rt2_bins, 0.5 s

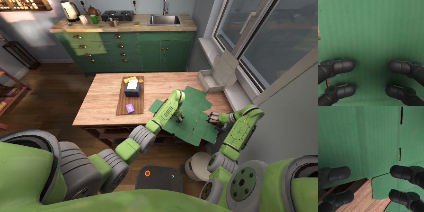R 467 -337 829, 20 38 -91, 42 80 42, 48, tips 18 -32 131, 18 32 131, -18 32 131, -18 -32 131. L 505 -77 782, -2 -6 -100, -46 -88 6, 40, tips 18 28 131, 18 -28 131, -18 -28 131, -18 28 131. Base. Camera 104 6 1518, 57 5 -82, 9 -100 0

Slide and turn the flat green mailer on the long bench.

0 157 117 118 90 112 125 157 128 128 128 128 128 128 128 128 128 128 128 128 128 128 128 128 128 128 171 128 128 128 128 128 128 128 128 128 128 128 128 128 128 128
